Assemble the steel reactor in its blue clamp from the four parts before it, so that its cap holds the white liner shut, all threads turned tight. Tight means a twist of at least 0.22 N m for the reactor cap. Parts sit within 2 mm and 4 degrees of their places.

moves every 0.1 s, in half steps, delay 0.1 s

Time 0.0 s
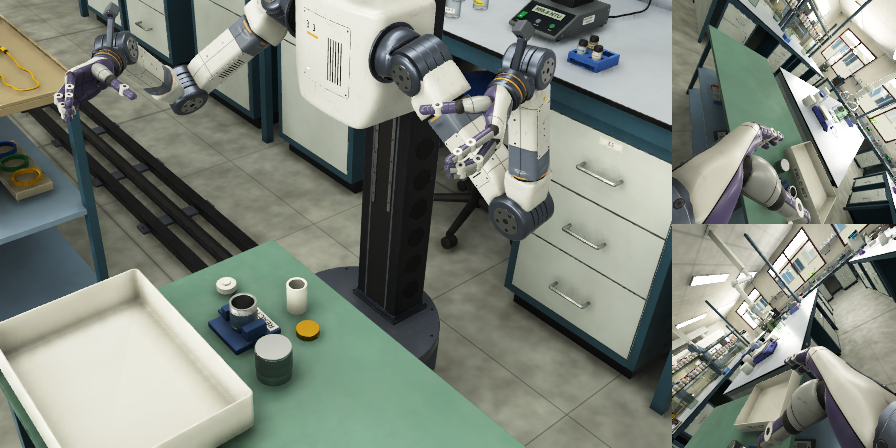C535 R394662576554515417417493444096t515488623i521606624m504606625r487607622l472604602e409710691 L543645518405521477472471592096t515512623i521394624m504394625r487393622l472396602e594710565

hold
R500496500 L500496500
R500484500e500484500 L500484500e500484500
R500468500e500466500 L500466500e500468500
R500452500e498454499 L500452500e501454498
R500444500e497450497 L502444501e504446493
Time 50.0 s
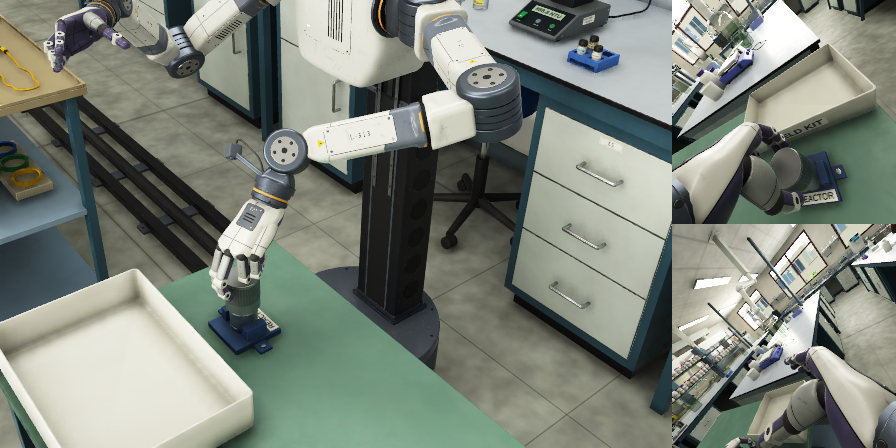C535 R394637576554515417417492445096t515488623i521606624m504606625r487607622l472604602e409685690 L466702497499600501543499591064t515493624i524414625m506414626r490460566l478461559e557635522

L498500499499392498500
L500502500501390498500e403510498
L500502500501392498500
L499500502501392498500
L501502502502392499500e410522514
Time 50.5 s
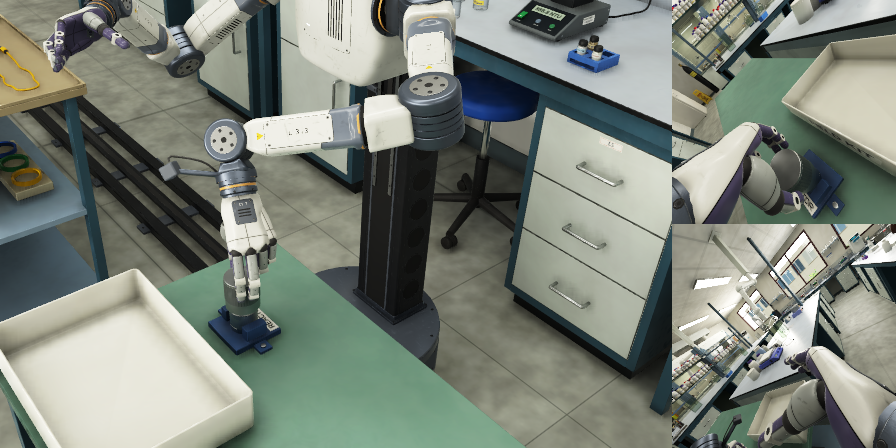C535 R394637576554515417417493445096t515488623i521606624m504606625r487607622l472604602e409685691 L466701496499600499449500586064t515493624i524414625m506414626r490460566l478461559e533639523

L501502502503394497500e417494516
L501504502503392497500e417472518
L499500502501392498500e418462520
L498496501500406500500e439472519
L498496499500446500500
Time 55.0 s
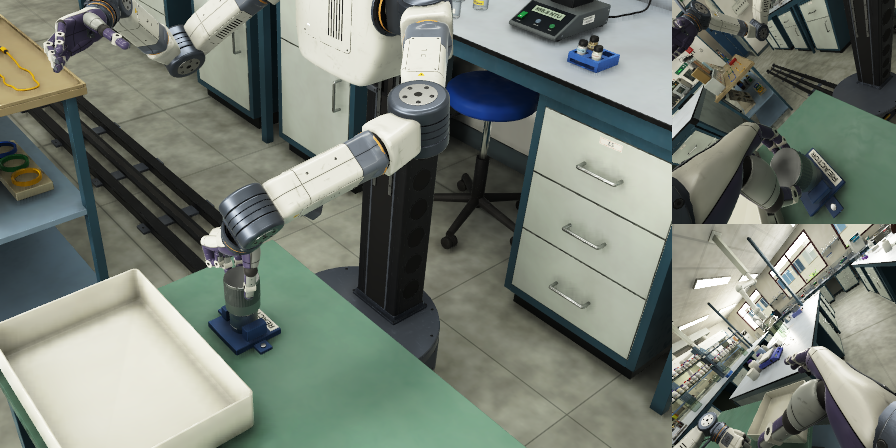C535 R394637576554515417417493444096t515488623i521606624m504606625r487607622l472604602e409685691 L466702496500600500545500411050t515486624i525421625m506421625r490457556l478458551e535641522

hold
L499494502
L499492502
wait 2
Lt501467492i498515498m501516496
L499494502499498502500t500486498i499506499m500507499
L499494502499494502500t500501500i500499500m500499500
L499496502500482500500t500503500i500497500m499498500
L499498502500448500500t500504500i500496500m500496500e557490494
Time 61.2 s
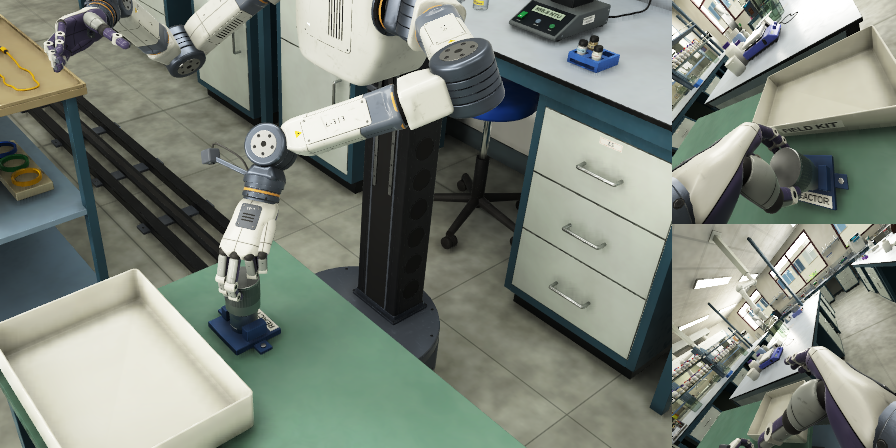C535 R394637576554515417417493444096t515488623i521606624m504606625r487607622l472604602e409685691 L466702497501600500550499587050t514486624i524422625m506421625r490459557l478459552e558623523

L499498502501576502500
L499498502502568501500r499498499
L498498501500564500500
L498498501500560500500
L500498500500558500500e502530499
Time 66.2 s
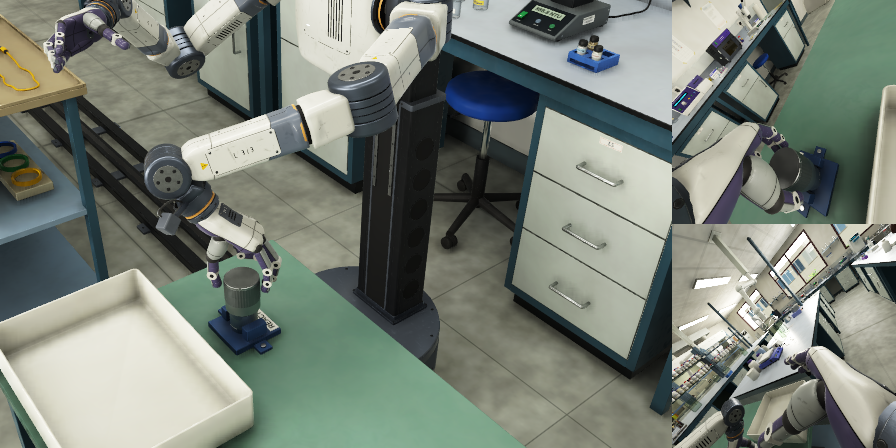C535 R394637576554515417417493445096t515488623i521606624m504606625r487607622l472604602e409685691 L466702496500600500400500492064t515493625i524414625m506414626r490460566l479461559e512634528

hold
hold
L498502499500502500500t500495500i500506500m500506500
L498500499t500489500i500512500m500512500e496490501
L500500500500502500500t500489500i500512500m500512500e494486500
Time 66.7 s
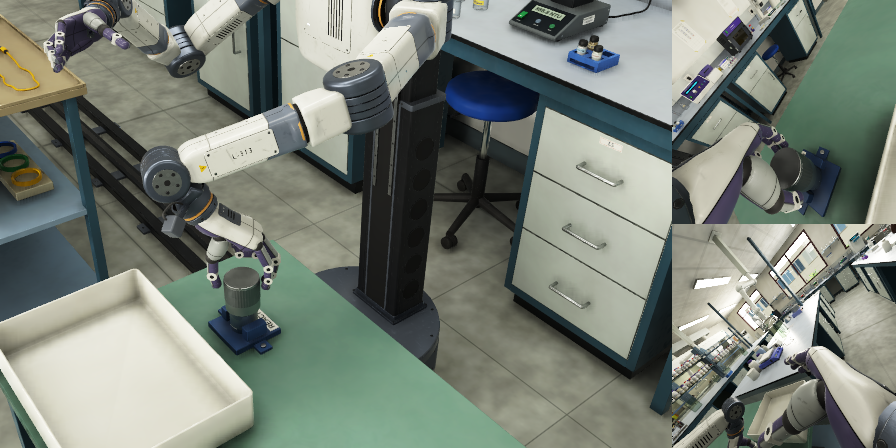C535 R394637576554515417417493445096t515488623i521606624m504606625r487607622l472604602e409685691 L466703497500600500400500491058t515490625i524417626m506417626r490460566l479461559e511634528

L500498500500510500500t500501500i500500499m500501499e502488499
L498500499500546500500t501487498i499505499m500506497r500500499l500500499e520480493
L496500499500584500500t502472494i499512498m500512495r500500497l501500497
L498498499500602500500t502464490i498518497m500518494
L501498498500606500500t502466491m500519495r500500497l501499497e567468482
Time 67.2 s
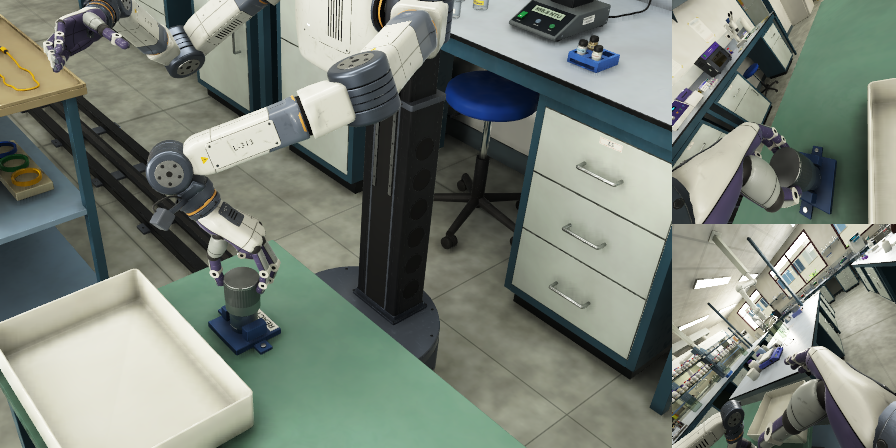C535 R394637576554515417417493444096t515488623i521606624m504606625r487607622l472604602e409685691 L466703497500600500405500532050t515485624i524420625m505420625r490460564l479461557e518628525

L501498498500608500500t502464490i498521496m500522494r500500497
L501496498500608500500l500500498
L500496500499606502500r500500497l500500498
L498498499499608502500
L498498499500608500500m501520495r500499497l500499498e596492498
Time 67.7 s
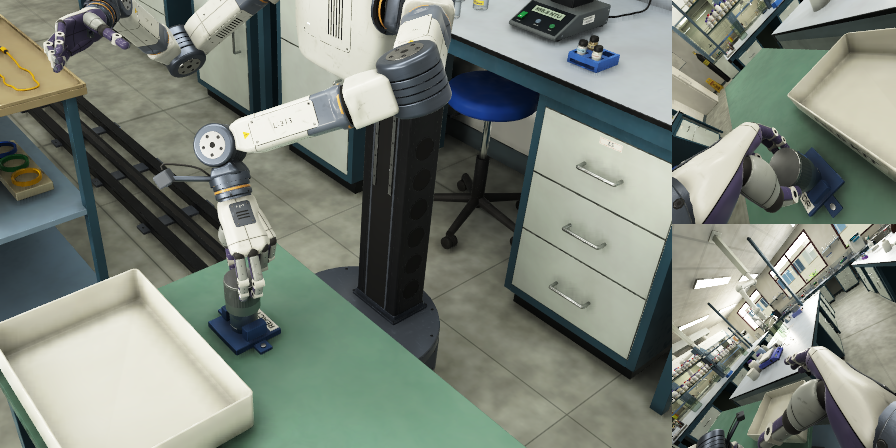C535 R394637576554515417417493444096t515488623i521606624m504606625r487607622l472604602e410685691 L466703497500600500474500597050t515486625i524421625m505421625r490460559l479460554e540624522

L500496500500606500500
L500498500500608500500e587494508
L500498500500606500500t503462489i498519497r500499499l500499498
L500496500499592502500
L500498500501574502500
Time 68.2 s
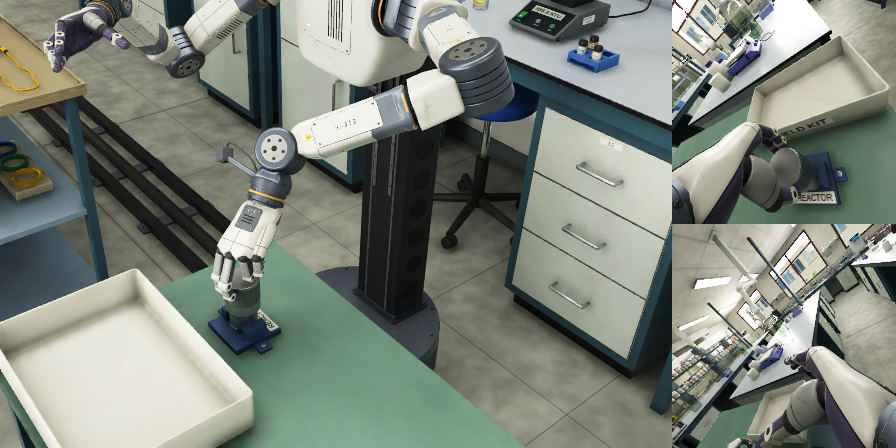C535 R394637576554515417417493444096t515488623i521606624m504606625r487607622l472604602e409685690 L466703497501600500558499581050t515486625i524422625m505421626r490459557l478459552e557623523

L500498500502566501500t503463489r499499499
L498498499502562501500
L498498499500560500500
L498498499500558500500e504526499
Re502500501 L500496500500558500500t503464490i498518496m501518494r500499500e502542499
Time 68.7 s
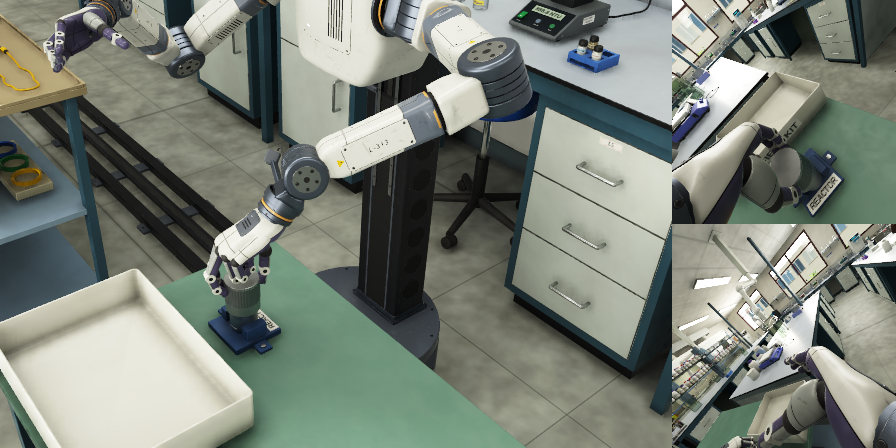C535 R394637576554515417417493445096t515488623i521606624m504606625r487607622l472604602e409685690 L466703496500600500596500528050t515486625i524422625m505422626r490458556l478458551e563625523

Re502502501 L500496500500564500500e492550498
Re501500498 L498496501500574500500e478554496
L499496502500580500500t501465491i498517497m500517495e460552494
L499496502500592500500
L499496502501604498500
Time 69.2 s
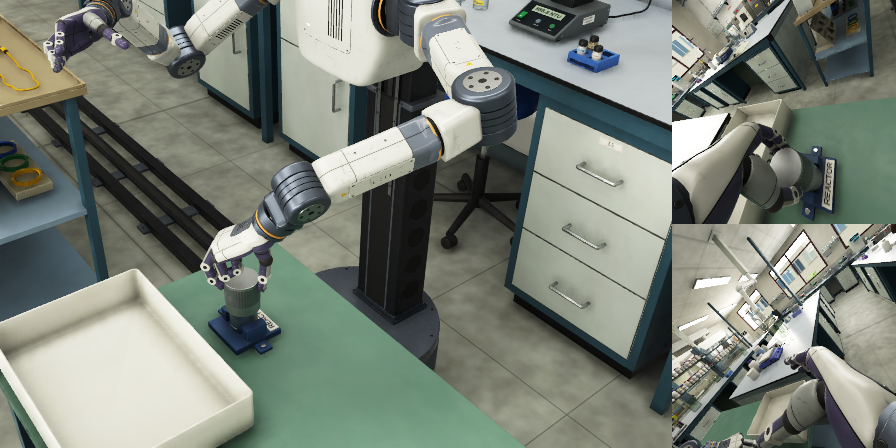C535 R394637576554515417417493445096t515488623i521606624m504606625r487607622l472604602e409685690 L466703496500600500596500473050t516486625i525422625m506422626r490457556l478458551e559636523

L500496500501610498500t501464490
L499496502500598500500
L499496502500560500500
L500496500501524498500
hold
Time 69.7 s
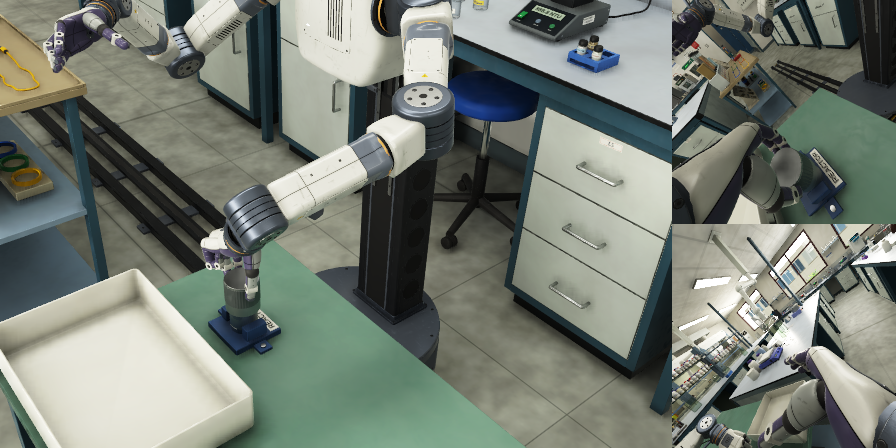C535 R394637576554515417417493444096t515488623i521606624m504606625r487607622l472604602e409685690 L466703496499600500546501411050t516486624i525422625m506422626r490457556l478458551e535642523

hold
Lt500467492i497517497m500517495
Lt500483498i498508499m500508498
L500496500498498499500t500501500i500499500m500499500
L500498500498494499500t500502500i500498500m500498500
L500498500500482500500t500504500i500496500m500496500
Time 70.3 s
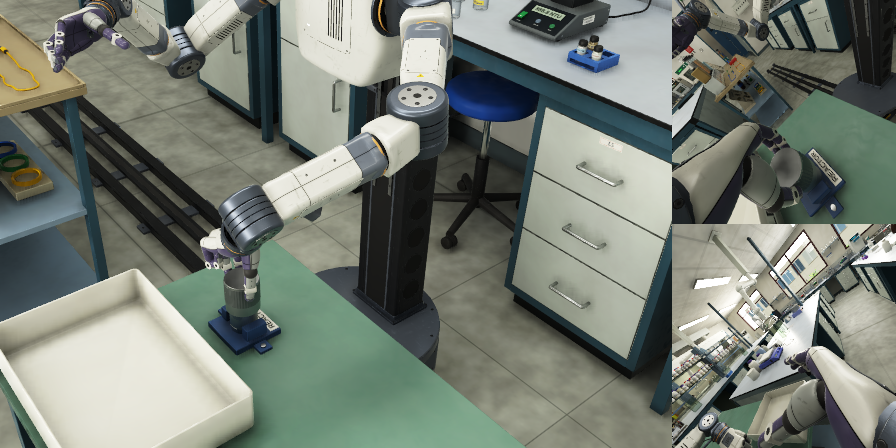C535 R394637576554515417417493445096t515488623i521606624m504606625r487607622l472604602e409685690 L466703497500600500545500411052t516488625i525421626m506421626r490457556l478458551e535641523

L502502501500448500500t500508500i500491500m500492500r500501502l500501502e559490495
L502502501500414500500t499507500i499492500m500494500r500503504l500501503
L504500501500398500500t499502500i499498500m500498500r500502506l501502506
L504500501500396500500t499498500r500501504l501501504
L501502502499406502500l500500503e576470509
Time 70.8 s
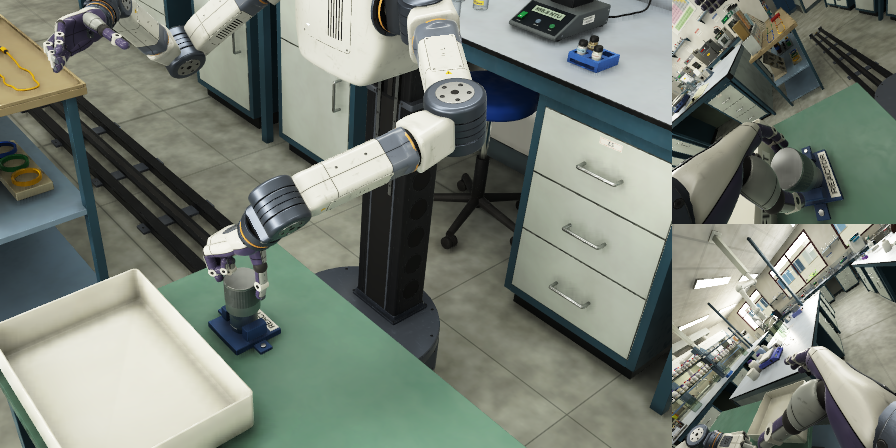C535 R394637576554515417417492444096t515488623i521606624m504606625r487607622l472604602e410685690 L466703496501600499589499455067t515495625i524412626m506413626r490460561l478460555e557638523

L498500501499418502500r500500502l500500502
L499500502500424500500
L501502502500430500500r500500502
L499500502499432502500r500500502l501500501
L500500500499432502500r500500502e502482499
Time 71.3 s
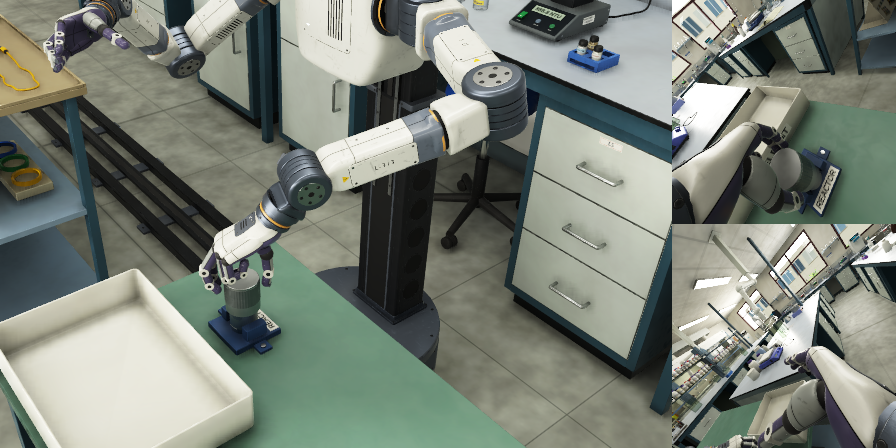C535 R394637576554515417417493444096t515488623i521606624m504606625r487607622l472604602e410685690 L466703497501600500598499519065t515493625i524414626m506414626r490460564l478460558e565633524

L500500500500430500500
L498500499500426500500l500501501
L498500499500420500500
L499500498500408500500
L498500499500398500500e429506488
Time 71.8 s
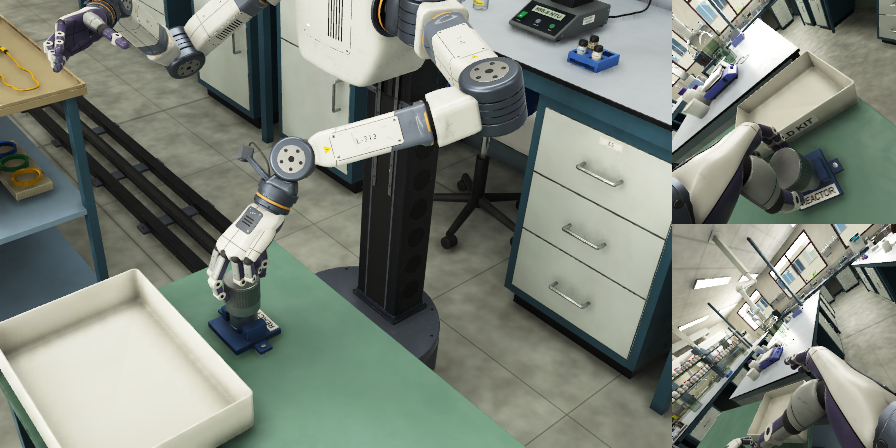C535 R394637576554515417417493445096t515488623i521606624m504606625r487607622l472604602e409686690 L466703497500600501560499580064t515493625i524414626m506414626r490460566l478461560e560632523

L498500499498394499500
L500500500499392498500e407506492
L500502500501392498500
L500500500501392498500
L500502500502392499500e407518509
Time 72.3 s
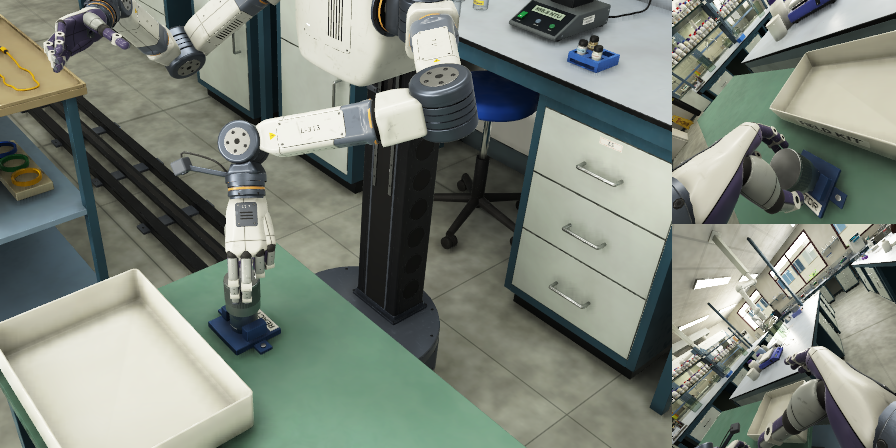C535 R394637576554515417417493445096t515488623i521606624m504606625r487607622l472604602e409685690 L466702496499600500469500595064t515493625i524414626m506414626r490460566l478461560e537635522

L499502502502392499500
L499502502502392499500
L501504504502392499500e421510519
L501502502502394499500e423480519
L500498500501404498500e433472520
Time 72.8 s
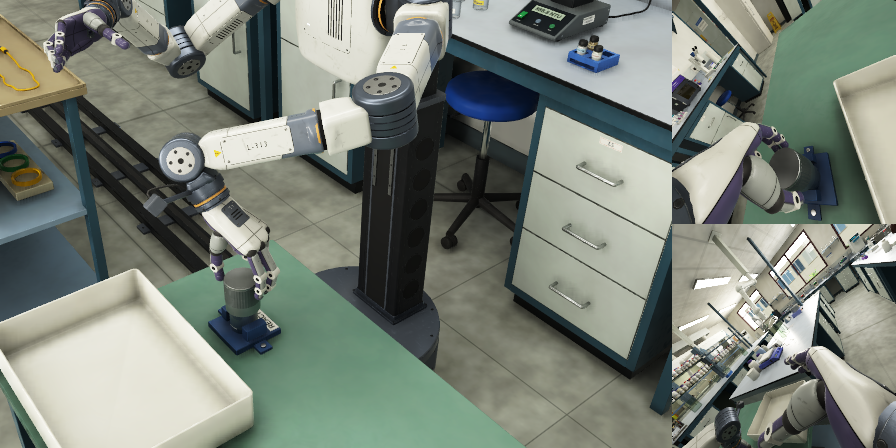C535 R394637576554515417417493445096t515488623i521606624m504606625r487607622l472604602e410685690 L466703497499600500404499527064t515493625i524414626m506414626r490460566l478461560e517637526

L500496500501442498500
L500498500500478500500
hold
hold
Lm500502500
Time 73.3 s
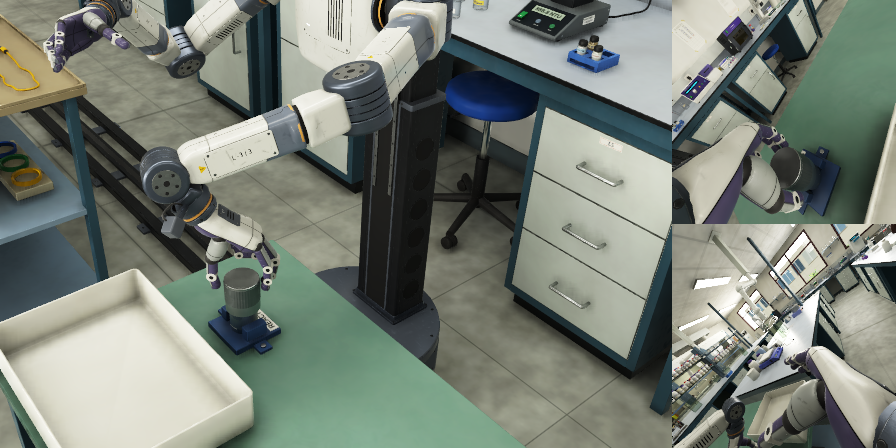C535 R394637576554515417417493445096t515488623i521606624m504606625r487607622l472604602e409685690 L466703496500600500400500491064t515493625i524414626m506414626r490460566l478461560e512635528

Lt500489500i500511500m500512500e500494500
L500500500500502500500m500512500
Lt500490499i500511499m500503499e496486501
L498498499500510500500t500495499i499502499m500505498
L498500499500546500500t501481497i499508499m500511497r500500498l501499498
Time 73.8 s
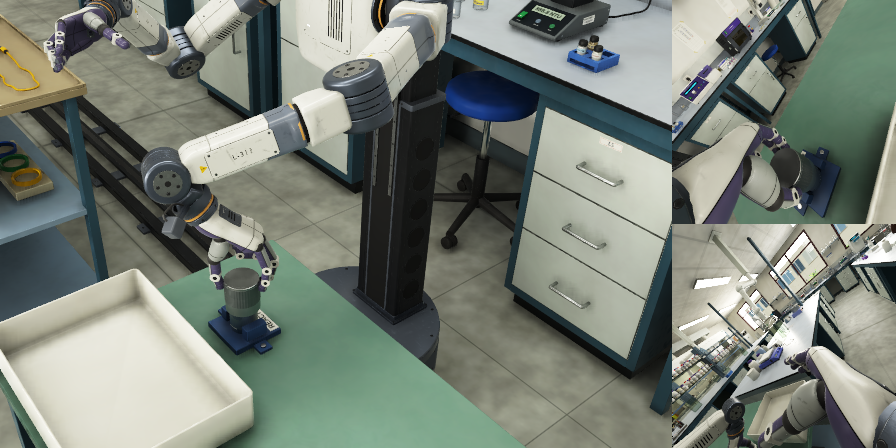C535 R394637576554515417417492444096t515488623i521606624m504606625r487607622l472604602e409685690 L466703497500600500400500492052t515488625i524421626m506420626r490460566l478461560e512634528

L498498499500586500500t502468492i498516497m500518494r500500497e541470484
L500498500500606500500t502465491i499519497m500520494r500500497l501500497
L500498500500610500500t502463490i498521496m500522494r500500497l501500497
L500498500500610500500r500500497
L498498499499610502500r500500497l500500498
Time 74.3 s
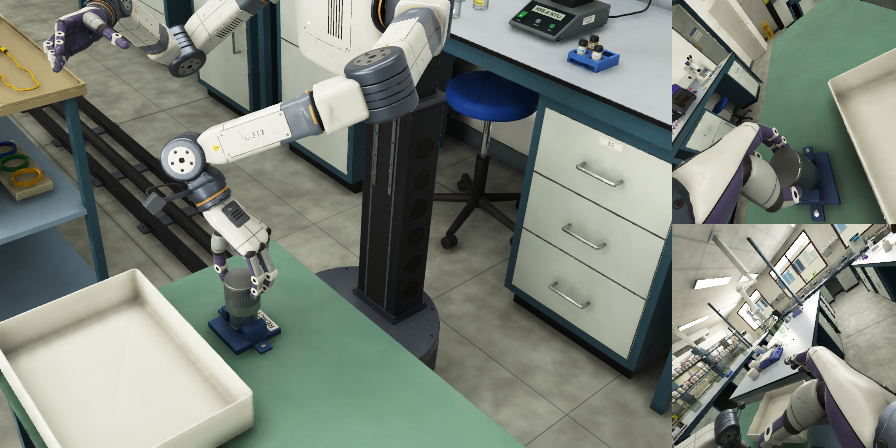C535 R394637576554515417417493444096t515488623i521606624m504606625r487607622l472604602e410685691 L466703496500600500426500567050t515486624i524422625m506421625r490460562l479461556e526626523

L498498499499610502500i498519496r500500497l500500498
L500498500500610500500e597484494
L500498500500610500500t503462489r500499497l500499498
L499498502500610500500e596496504
L500498500500606500500
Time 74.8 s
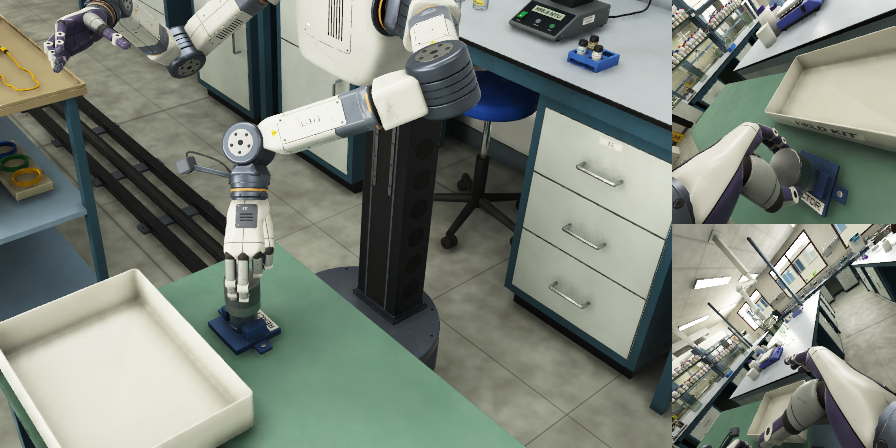C535 R394637576554515417417493444096t515488623i521606624m504606625r487607622l472604602e409685690 L466703496501600500517500598050t515486625i524422625m506421626r490459558l479460553e551624522

L500498500500602500500r500499499l500499499
L500496500501588502500e553496510
L500498500501572502500
L500498500502562501500r499499499l500499499
L500498500500560500500
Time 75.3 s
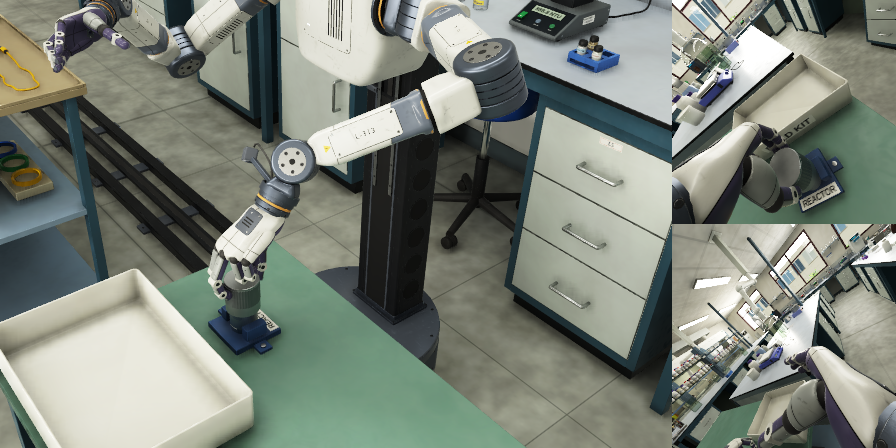C535 R394637576554515417417493444096t515488623i521606624m504606625r487607622l472604602e410685690 L466703497501600500583499556050t515486625i524422625m506421626r490458556l478459551e562623523

L500496500500560500500
L500496500500558500500e504528499
L500498500500558500500
Re499500502 L500496500500564500500e492548498
Re499500502 L498496499500576500500t501463490i499518497m499520494r500499500e478558496
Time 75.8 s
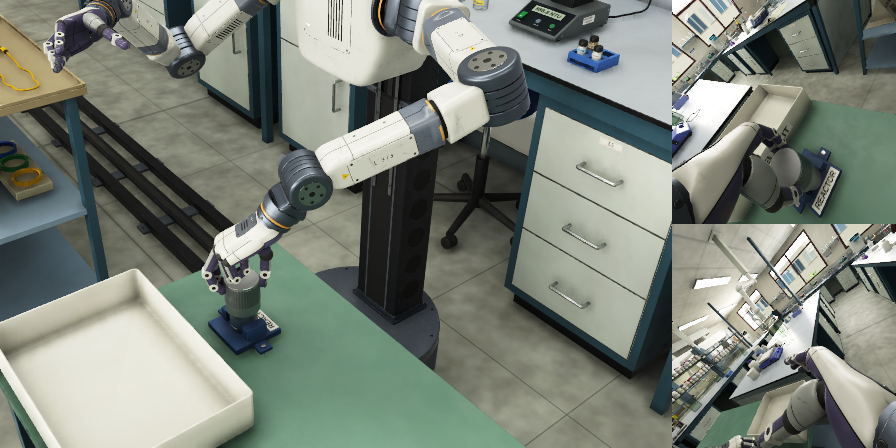C535 R394637576554515417417493445096t515488623i521606624m504606625r487607622l472604602e410685690 L466703497501600500599499512050t517486625i524422625m506421626r489458556l478458551e563627523

L500496500502582501500
L499496502501580502500t496464490m500518495
L499496504499574502500
L501496504500558500500t492464490
L501496502500544500500t487465490m502516495
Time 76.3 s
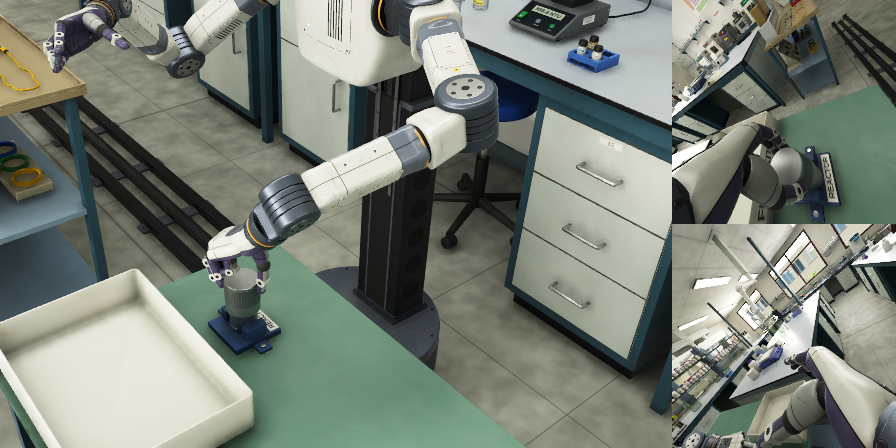C535 R394637576554515417417493445096t515488623i521606624m504606625r487607622l472604602e409685690 L466703497500600500582500443048t526486624i524422626m504424626r490457556l478458551e550639522

L500496500500526500500t484467491i499516497
Lt481468491m503515495
Lt478469491i499515497
Lt477470491
L499496496498506499500t479471492i500513498
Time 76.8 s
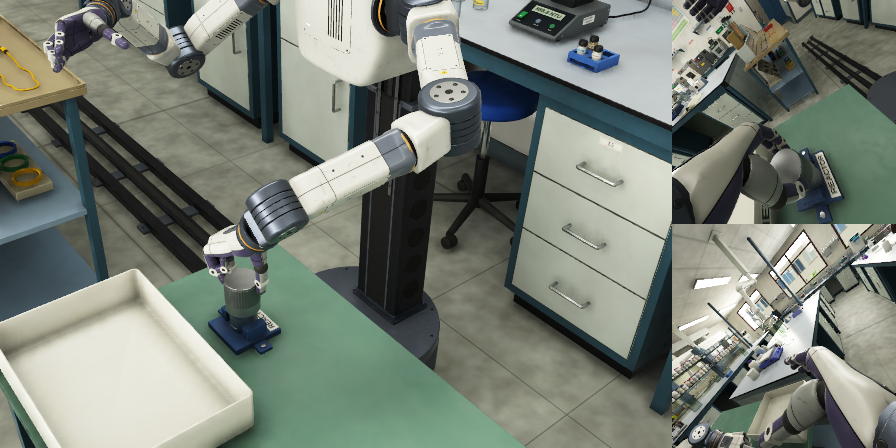C535 R394637576554515417417492444096t515488623i521606624m504606625r487607622l472604602e409685690 L466703497500600501574501433047t526485624i524423625m505422626r490457556l478458551e548639522

hold
hold
Lt490483497i499507499m501509498
L495498495498502499500t499498500i499501500m500501500
L495496495t500502500i499498500m500498500
L497492495t499504500i500496500m500496500
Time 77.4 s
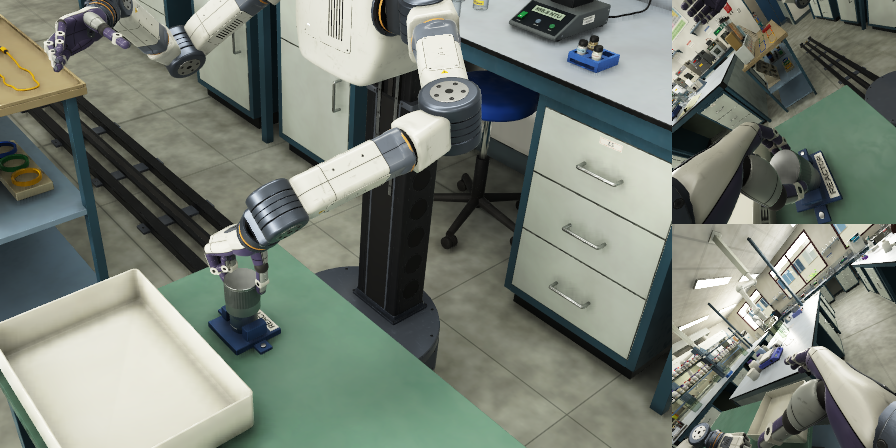C535 R394637576554515417417492445096t515488623i521606624m504606625r487607622l472604602e409685690 L466703497500600501574500432049t527486624i524422626m505421626r490457556l478458551e547639522

L499480498t496509500i500491500m500491500r500501502l500501501
L503466503t492517499i499482499m501485499r500502504l500501503
L512446516t492512500i499487500m501489500r500501503l500501504
L521432530t493505500i500495500r500501506l501502506e543466501
L532430545t496499500i500501500m501499500
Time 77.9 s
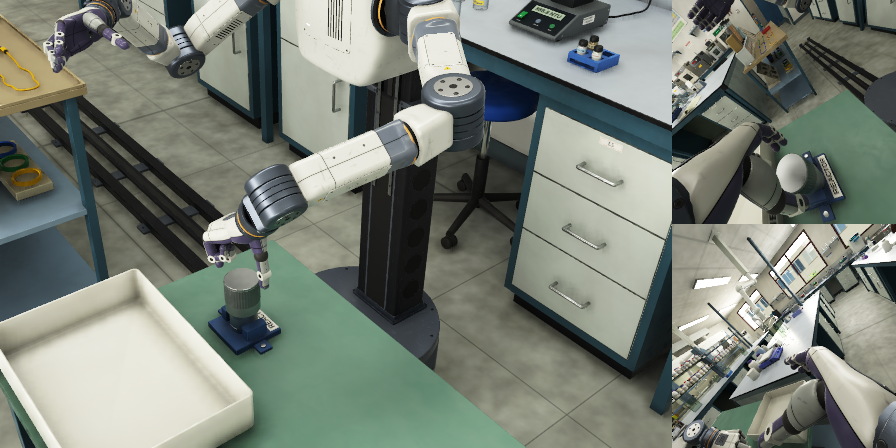C535 R394637576554515417417493444096t515488623i521606624m504606625r487607622l472604602e409685691 L468694499500600500573500432082t518502624i523404625m506406626r490459559l478459554e552634522

L540436554r500500504l501500502
L536454551r500500502l500500502
L529472541r500500502
L515488522
Ll501500501
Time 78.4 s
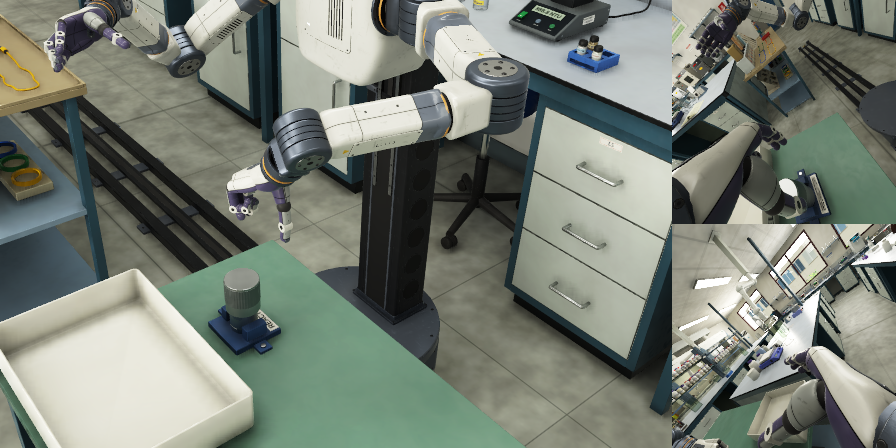C535 R394637576554515417417492444096t515488623i521606624m504606625r487607622l472604602e409685691 L476681511500600499573500432080t516501624i524406625m507406626r490459565l478461559e566630524

hold
hold
hold
hold
hold
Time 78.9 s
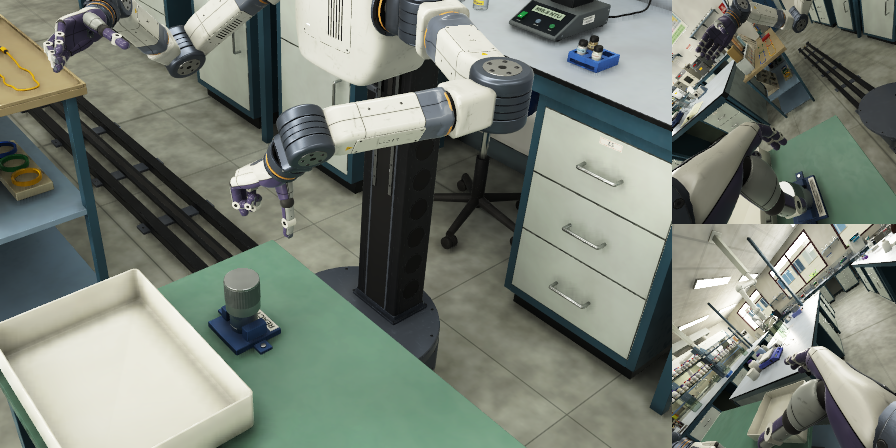C535 R394637576554515417417493445096t515488623i521606624m504606625r487607622l472604602e409685691 L476681511500600500573500432080t516501624i524406625m507406626r490459566l479461560e565631524

L500500500
hold
hold
hold
hold
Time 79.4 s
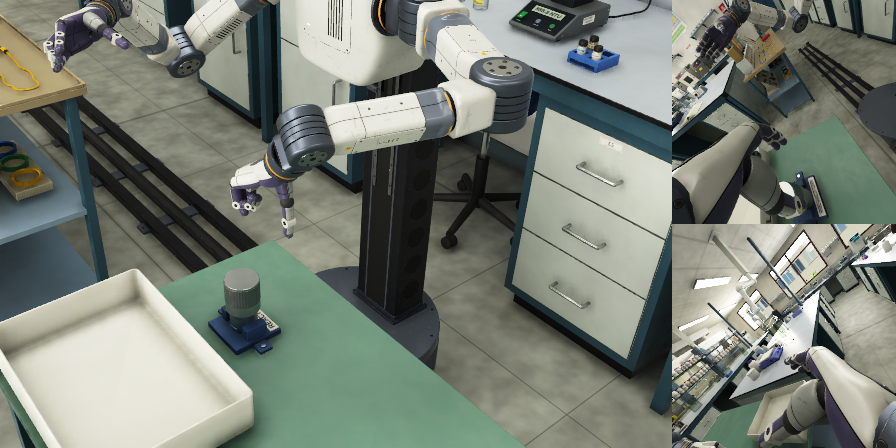C535 R394637576554515417417493445096t515488623i521606624m504606625r487607622l472604602e409685691 L476681511500600500573500432080t516501624i524406625m507406626r490459566l479461560e565631524

done
